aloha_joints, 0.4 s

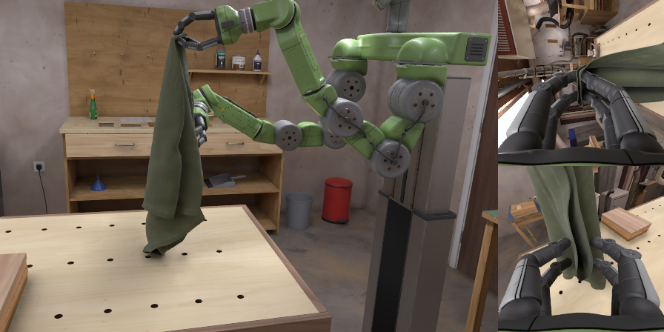R joints 3 11 64 45 90 -100 71, 671 -19 1217, 41 83 -38, 88 -46 -7, 28, tips 18 -23 146, 18 21 147, -18 21 147, -18 -23 146. L joints -9 21 94 36 32 -91 24, 688 78 1501, 94 -24 -26, -25 6 -97, 0, tips 20 4 147, 18 -10 147, -18 -8 147, -18 8 148. Torso joints 782. Base. Camera 832 1226 1478, -27 -93 -25, -96 27 5
[-0.159, 0.368, 1.649, 0.631, 0.565, -1.594, 0.427, 0.00, 0.020, 0.004, 0.147, 0.018, -0.010, 0.147, -0.018, -0.008, 0.147, -0.018, 0.008, 0.148, 0.061, 0.188, 1.119, 0.784, 1.574, -1.742, 1.237, 0.22, 0.018, -0.023, 0.146, 0.018, 0.021, 0.147, -0.018, 0.021, 0.147, -0.018, -0.023, 0.146, 0.782, 0.000, 0.000, 0.000]

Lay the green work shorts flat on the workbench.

[-0.159, 0.367, 1.650, 0.632, 0.566, -1.594, 0.426, 0.00, 0.018, -0.032, 0.120, 0.018, 0.037, 0.108, -0.018, 0.039, 0.108, -0.018, -0.040, 0.108, 0.061, 0.187, 1.120, 0.785, 1.575, -1.743, 1.237, 0.12, 0.018, -0.016, 0.146, 0.018, 0.013, 0.147, -0.018, 0.013, 0.147, -0.018, -0.017, 0.146, 0.782, 0.000, 0.000, 0.000]
